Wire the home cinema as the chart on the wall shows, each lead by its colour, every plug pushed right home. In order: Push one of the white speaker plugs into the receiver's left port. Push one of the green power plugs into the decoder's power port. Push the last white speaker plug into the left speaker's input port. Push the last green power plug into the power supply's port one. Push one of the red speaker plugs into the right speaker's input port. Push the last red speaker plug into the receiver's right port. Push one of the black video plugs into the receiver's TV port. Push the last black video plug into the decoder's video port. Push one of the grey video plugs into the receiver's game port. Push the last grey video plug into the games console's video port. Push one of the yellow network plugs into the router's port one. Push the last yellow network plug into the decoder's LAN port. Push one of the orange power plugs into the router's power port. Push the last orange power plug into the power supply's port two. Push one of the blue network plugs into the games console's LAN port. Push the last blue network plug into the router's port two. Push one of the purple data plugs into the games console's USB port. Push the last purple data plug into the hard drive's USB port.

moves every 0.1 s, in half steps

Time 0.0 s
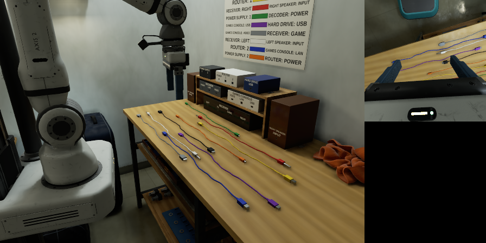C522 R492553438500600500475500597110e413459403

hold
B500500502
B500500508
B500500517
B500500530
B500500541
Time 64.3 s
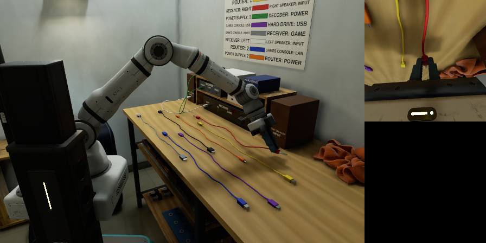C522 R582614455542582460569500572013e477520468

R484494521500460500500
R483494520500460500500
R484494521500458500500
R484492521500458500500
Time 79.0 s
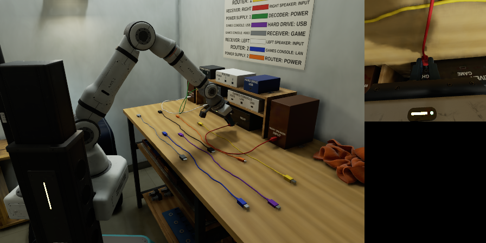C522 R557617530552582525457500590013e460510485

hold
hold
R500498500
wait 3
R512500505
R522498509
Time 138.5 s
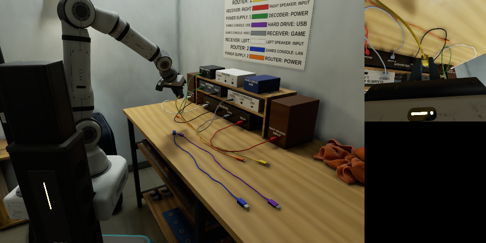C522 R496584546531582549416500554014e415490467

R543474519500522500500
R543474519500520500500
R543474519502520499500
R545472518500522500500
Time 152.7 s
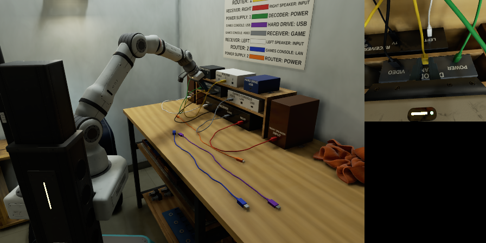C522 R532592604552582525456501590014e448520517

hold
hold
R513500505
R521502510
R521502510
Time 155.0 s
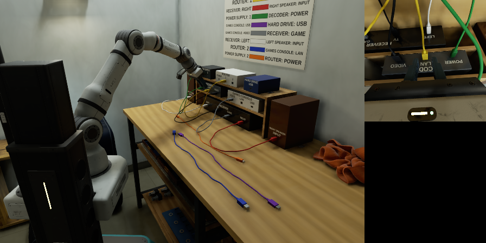C522 R530586603552581526454500589029e445515514

R448460481500462500500
R448468481500460500500
R451480482498460501500
R451492482498460501471
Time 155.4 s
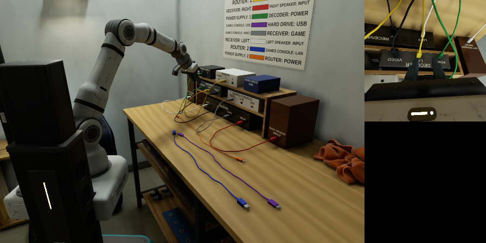C522 R519579600544581539433501574029e439506504

R450506480499460503500
R449516478501460502500
R447522479500460500500
R447526479500460500500
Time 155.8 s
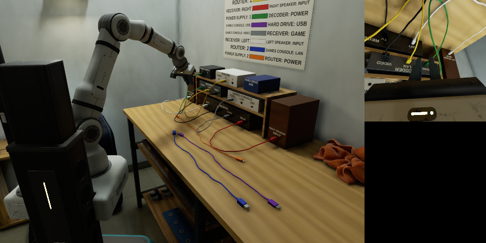C522 R507581595529581550413500549011e435501497

R447530479498460501500
R448530477498460501500
R446530477500458500500
R448530477500458500500
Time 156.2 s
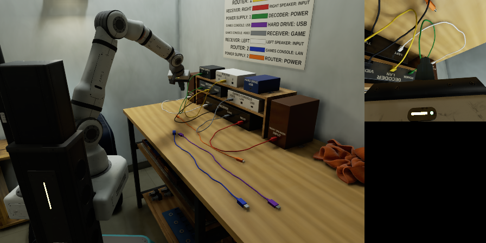C522 R497587591514582556403500523000e434499493

R454532478500460500500
R460536482498460501500
R469542486498460501500
R479546490500458500500
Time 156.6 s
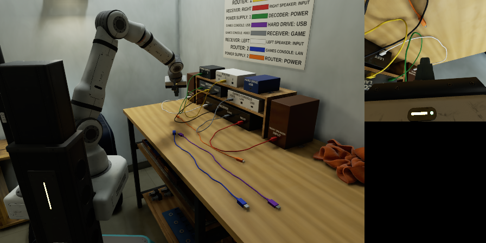C522 R489593587499582558400500499000e435500493

R490550494500460500500
R499552498500460500500
R503550501500466500500
R505542502500472500500
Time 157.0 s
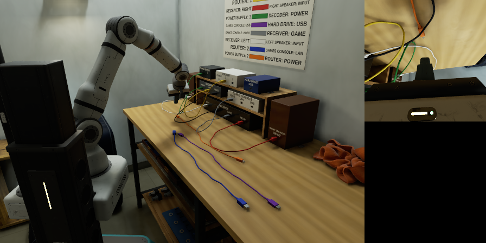C522 R487605586482582555405500468000e443505498

R504530500500480500500
R503520501500484500500
R500512500
R500506500500496500500
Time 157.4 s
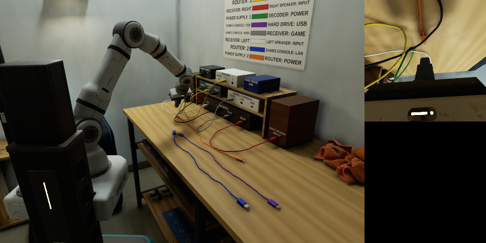C522 R488610586476582552410500457000e447509501

hold
R502502499
hold
R500500500
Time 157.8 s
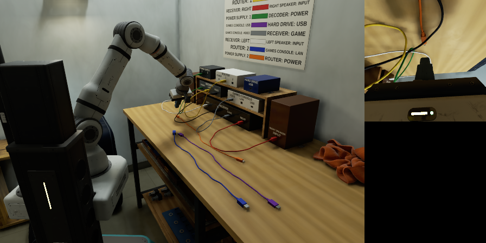C522 R488610586475582552410500457000e448509502

R498504501500500500510
R496532506500498500506
R495560509498496501518
R497554508
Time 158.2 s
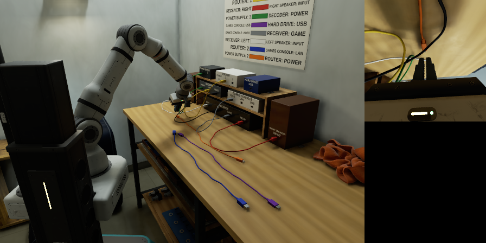C522 R487618588474582551410499455002e450512504

R499526503500500500520
R499516498
R502524495
R505522487
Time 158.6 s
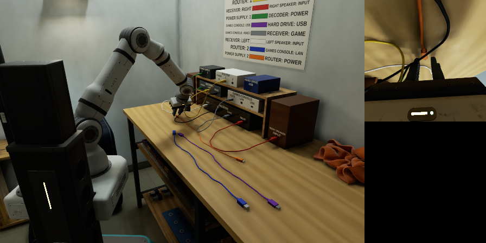C522 R488623587474582551410500456024e452514506

R509512478
R510504479
R507502488
R504500494
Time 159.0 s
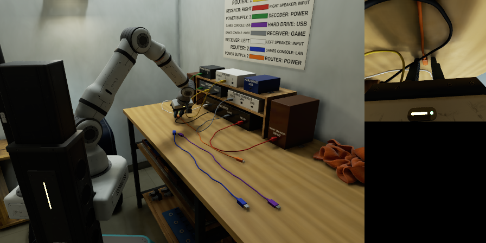C522 R489624584474582552410500456024e453514505

R501498497
hold
R500498500500500500476
hold
R500500500
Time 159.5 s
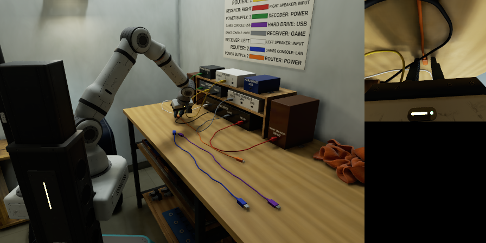C522 R489623584474582552410500456020e453514505

hold
hold
hold
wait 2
R479480517
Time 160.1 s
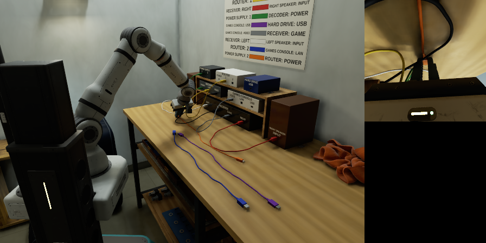C522 R489623584474582552410500456011e453514505

R458460532
R443444537499504498500
R440444528500510500500
R441444507501522502500
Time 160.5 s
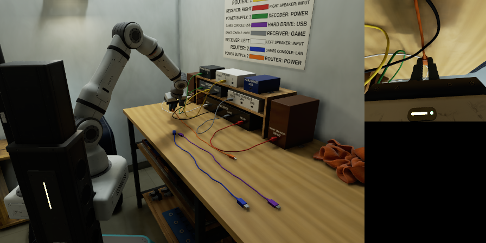C522 R479614590477582552409500459011e444509504

R442444486503534501500
R444446472502540499500
R445448469500540500500
R450450471498540501500
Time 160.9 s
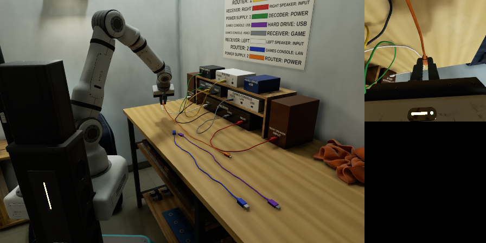C522 R469604587489581557402501480011e429498493

R459452471500542500500
R478452473501542502500
R499454476501540502500
R525456479500540500500
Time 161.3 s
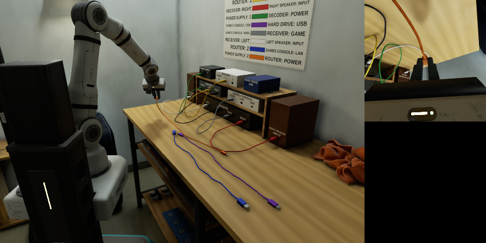C522 R463593580507581558401500513011e418492481

R546460480500542500500
R565460483500542500500
R575464485500542500500
R580462485500542500500
